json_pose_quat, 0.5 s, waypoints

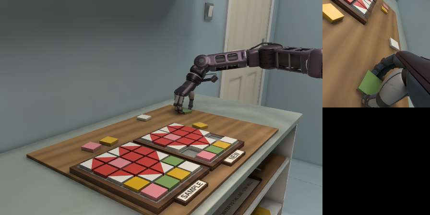R 488 -454 23, 0 0 -100, 77 64 0, 38, tips 13 12 105, 20 62 106, 6 62 106, -8 34 55, -18 32 50. Base. Camera 581 711 360, 0 -96 -27, -100 -1 4
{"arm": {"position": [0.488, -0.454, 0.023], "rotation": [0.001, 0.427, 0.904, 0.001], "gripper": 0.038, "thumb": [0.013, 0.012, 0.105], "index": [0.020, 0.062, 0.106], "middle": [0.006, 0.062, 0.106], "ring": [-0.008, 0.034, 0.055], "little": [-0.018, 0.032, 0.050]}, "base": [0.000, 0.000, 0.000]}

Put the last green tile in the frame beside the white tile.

{"arm": {"position": [0.483, -0.431, 0.058], "rotation": [0.003, 0.419, 0.908, 0.004], "gripper": 0.021, "thumb": [0.014, 0.026, 0.103], "index": [0.020, 0.054, 0.104], "middle": [0.006, 0.055, 0.103], "ring": [-0.008, 0.034, 0.051], "little": [-0.017, 0.033, 0.046]}}
